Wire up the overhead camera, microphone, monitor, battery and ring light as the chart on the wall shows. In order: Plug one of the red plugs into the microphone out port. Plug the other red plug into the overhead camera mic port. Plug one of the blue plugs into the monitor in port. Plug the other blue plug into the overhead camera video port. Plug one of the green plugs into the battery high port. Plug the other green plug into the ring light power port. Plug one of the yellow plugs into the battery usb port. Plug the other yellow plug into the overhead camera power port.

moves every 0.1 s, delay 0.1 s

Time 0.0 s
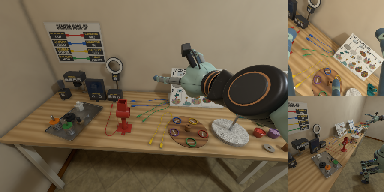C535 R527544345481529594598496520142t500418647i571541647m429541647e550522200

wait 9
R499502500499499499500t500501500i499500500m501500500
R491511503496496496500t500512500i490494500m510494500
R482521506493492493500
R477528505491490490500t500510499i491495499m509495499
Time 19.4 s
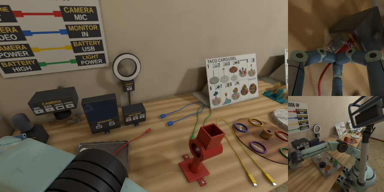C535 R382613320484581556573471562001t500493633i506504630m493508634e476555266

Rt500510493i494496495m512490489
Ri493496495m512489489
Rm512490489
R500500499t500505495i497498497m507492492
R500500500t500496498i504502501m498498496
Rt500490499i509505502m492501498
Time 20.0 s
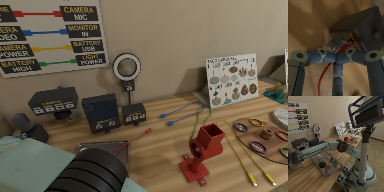C535 R382613321484581556573471562001t500493633i506504630m493508634e476555266

Rt500489500i509505503m490502499
R500497499i508505503
R501495497t500497500i504502501
R502490493i501501500m499500500
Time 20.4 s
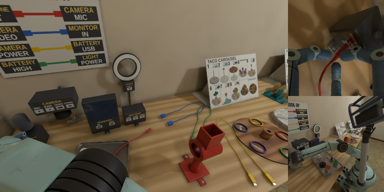C535 R382612320484581556573471562021t500481633i515509633m484509632e476555265

R503484490t500501500
R504478487
R504475486
R503483490
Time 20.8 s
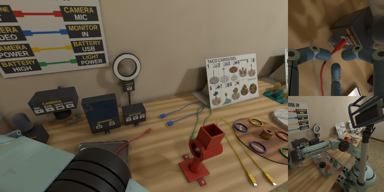C535 R383606316484581556573471562021t500482633i516510632m484509633e478552264

hold
hold
hold
R515497504499504498500
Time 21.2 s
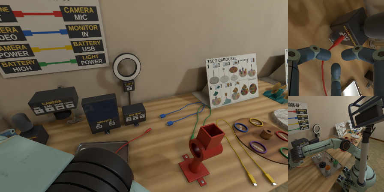C535 R384602314484581556573471562021t500482633i516510632m484509632e479550262

R530493508498508496500
R542492512497511495500
R548494515497512494500
R551495515497512494500
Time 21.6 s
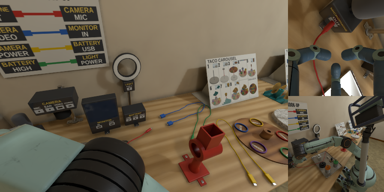C535 R395600317494583555578469555021t500482633i516510632m484509632e484545264

R553495514497513495500
R554494515497513496500
R553494515498512496500
R553495516500512497500
